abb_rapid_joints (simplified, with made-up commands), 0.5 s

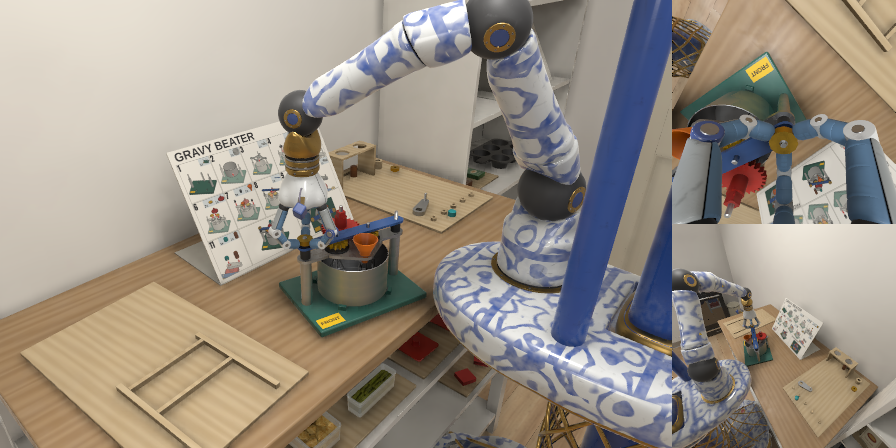R joints -75 27 -43 105 22 57 12, 388 294 1032, 0 1 -100, 98 20 0, 23, tips 0 -20 131, 17 9 132, -17 10 132. Torso joints 585. Base. Camera -210 878 1526, 59 -66 -47, -75 -66 0
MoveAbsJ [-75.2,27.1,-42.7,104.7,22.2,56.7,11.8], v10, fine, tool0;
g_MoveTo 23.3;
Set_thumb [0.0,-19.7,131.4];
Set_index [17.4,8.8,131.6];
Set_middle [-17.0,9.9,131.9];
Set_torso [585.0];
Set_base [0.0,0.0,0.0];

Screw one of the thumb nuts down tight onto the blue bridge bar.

MoveAbsJ [-85.9,32.9,-58.4,105.2,32.5,60.0,69.5], v150, fine, tool0;
g_MoveTo 8.4;
Set_thumb [0.0,-14.7,128.9];
Set_index [7.4,6.8,126.6];
Set_middle [-8.0,2.9,125.9];
Set_base [0.1,0.1,0.0];
